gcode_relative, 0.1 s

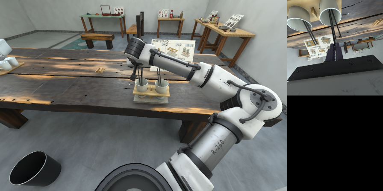R 785 -116 278, 72 -21 -67, 28 96 0, 5. Base. Camera 251 -18 563, 71 -15 -68, -21 -98 0

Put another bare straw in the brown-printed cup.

G91 G1 X5.7 Y-1.8 Z-14.9 A0.3 B2.2 C0.3 S0.0
